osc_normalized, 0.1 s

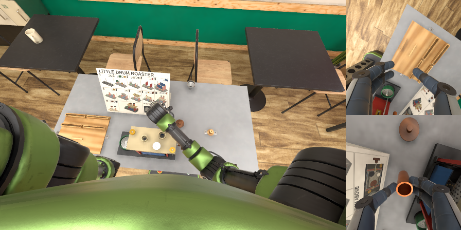R 413 124 94, -1 0 -100, -94 -35 1, 23, tips 0 -20 145, 12 20 146, -12 20 146. L 221 602 234, 0 0 -100, 91 41 0, 38, tips 0 28 145, 12 -27 146, -12 -27 146. Base. Camera 91 8 896, 40 4 -91, 10 -100 0

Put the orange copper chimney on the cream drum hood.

[-0.012, -0.003, 0.137, 0.000, 0.000, 0.000, 0.87, 0.000, 0.009, -0.003, 0.000, -0.012, -0.006, 0.000, -0.007, -0.003, 0.000, 0.000, 0.000, 0.000, 0.000, 0.000, 0.39, 0.000, 0.000, 0.000, 0.000, 0.000, 0.000, 0.000, 0.000, 0.000, 0.000, 0.000, 0.000]
